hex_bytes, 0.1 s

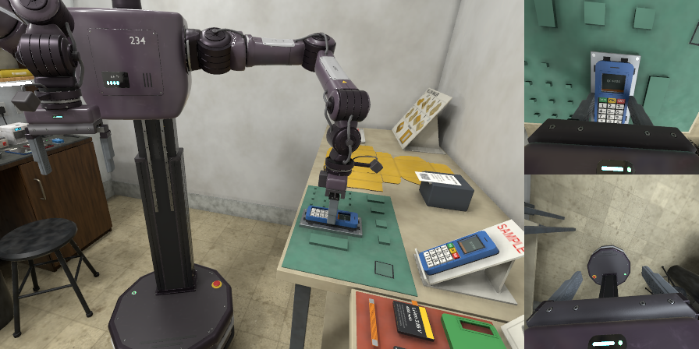R -370 218 525, 0 100 0, -99 0 -16, 110. L 197 388 644, 0 100 0, -29 -1 -96, 59. Base. Camera 1276, 1 40 92, 100 -2 0

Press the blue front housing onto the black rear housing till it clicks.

80080080080080080000080280680C8037FA7E58AE800800800
